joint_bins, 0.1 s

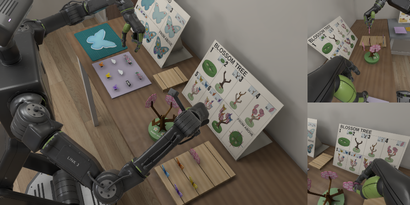R joints 57 51 -32 84 90 -76 16, 558 -264 224, -13 53 -84, 97 25 0, 0, tips 15 39 125, 17 52 126, 6 44 64, -10 42 58, -22 41 52. L joints 67 43 -42 95 101 -87 8, 463 134 254, -37 -29 -88, -65 76 3, 29, tips 15 -17 124, 15 -77 126, 6 -43 74, -10 -40 66, -21 -39 59. Torso joints 443. Base. Camera 207 -916 1144, 21 62 -76, 94 -33 0

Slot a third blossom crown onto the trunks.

128 131 130 142 132 125 137 0 128 128 128 128 128 128 128 128 128 128 128 128 128 128 128 128 128 128 128 128 128 128 77 128 128 128 128 128 128 128 128 128 128 128 128 128 128 128 128 128 128 128
